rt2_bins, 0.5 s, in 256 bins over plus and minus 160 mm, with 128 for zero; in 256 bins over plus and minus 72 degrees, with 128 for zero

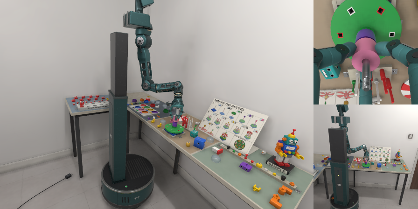R 257 -318 932, 0 0 -100, 43 90 0, 31, tips 0 -23 151, 20 12 151, -22 13 151. Base. Camera -388 -1226 1391, 44 84 -32, 90 -43 9

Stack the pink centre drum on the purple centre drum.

0 128 128 124 128 128 128 196 128 112 135 149 140 140 107 141 140 128 128 128
